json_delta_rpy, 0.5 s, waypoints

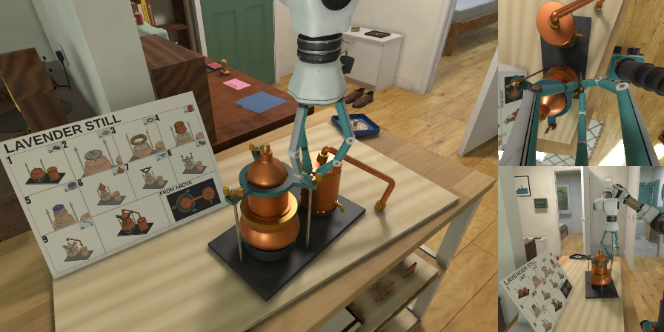R 418 -40 987, -1 0 -100, -90 43 0, 16, tips 0 -14 198, 13 0 197, -12 11 199. Base. Camera 145 322 1329, 63 -51 -58, -66 -75 -7

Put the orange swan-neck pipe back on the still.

{"arm": {"position": {"x": -8.4, "y": -99.6, "z": 20.0}, "rotation": {"roll": 10.4, "pitch": -4.9, "yaw": -9.6}, "grip": 0.26, "thumb": {"thumb_x": 0.0, "thumb_y": -15.3, "thumb_z": 1.9}, "index": {"index_x": 11.9, "index_y": 14.4, "index_z": 2.7}, "middle": {"middle_x": -13.2, "middle_y": 4.0, "middle_z": 0.0}}, "base": {"forward": 0.1, "left": 0.3, "turn_left": 0.0}}
